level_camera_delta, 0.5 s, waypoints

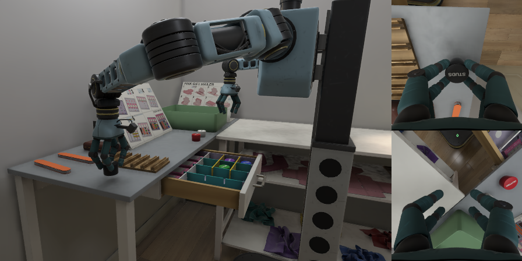R 168 164 1239, 0 100 0, -92 0 -38, 46, tips 19 -31 131, 19 32 131, -19 31 131, -19 -31 131. L -243 251 678, 0 100 0, -36 0 -93, 23, tips 19 20 130, 19 -19 130, -19 -20 131, -19 21 131. Base. Camera 384, 0 21 98, 100 -2 0

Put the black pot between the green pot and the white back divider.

R500500500500500500500t500500500i500500500m500500500r500500500 L580485575500500500485t500494498i500510497m500510496r500489496 B500500500
